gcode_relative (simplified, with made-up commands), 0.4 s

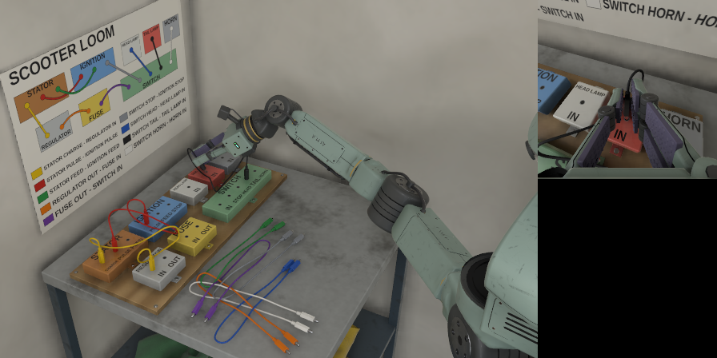R 1035 -197 78, 71 42 -57, 51 -86 0, 10. Base. Camera 67 708 892, 53 -64 -56, -77 -64 -1

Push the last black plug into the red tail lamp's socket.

G91 G1 X-6.3 Y-3.8 Z-2.9 A0.0 B0.0 C0.0 S0.0
